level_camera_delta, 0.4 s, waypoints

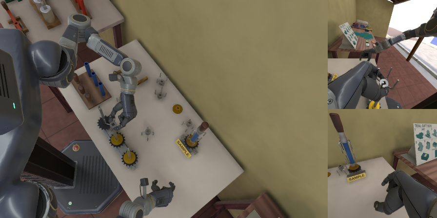R 108 1072 95, 6 83 55, 99 0 -11, 32, tips 15 14 124, 15 79 126, 7 44 75, -10 40 67, -21 39 60. L -108 910 306, -60 65 -48, -61 1 79, 12, tips 16 -29 124, 15 -66 125, 6 -45 63, -10 -43 56, -22 -41 51. Base. Camera 1946, 9 92 38, 99 -10 0

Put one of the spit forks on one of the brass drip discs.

R501500500500500500501t500500500i500500500m500500499r500500500l500500500 L497642499499499500488t503481495i503519494m500500500r500501500l501500501 B500500500
